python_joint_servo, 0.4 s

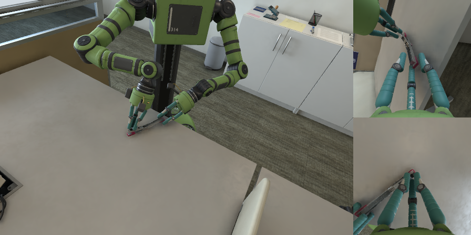R joints 58 47 -68 109 -140 100 33, 519 -276 41, 35 -34 -87, 27 -85 45, 12. L joints 37 19 -65 97 -128 31 -42, 473 -149 27, 32 -85 -41, -88 -12 -46, 32. Torso joints 632. Camera 1090 -323 647, -68 26 -69, 24 96 13
right.servo_j([1.009, 0.824, -1.188, 1.910, -2.445, 1.739, 0.570])
right.gripper.move(0.012)
left.servo_j([0.646, 0.333, -1.132, 1.686, -2.233, 0.534, -0.731])
left.gripper.move(0.032)
torso.move(0.632)

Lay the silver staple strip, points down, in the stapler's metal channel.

right.servo_j([1.126, 0.707, -1.280, 1.711, -2.320, 1.849, 0.531])
right.gripper.move(0.009)
left.servo_j([0.644, 0.332, -1.132, 1.685, -2.234, 0.533, -0.731])
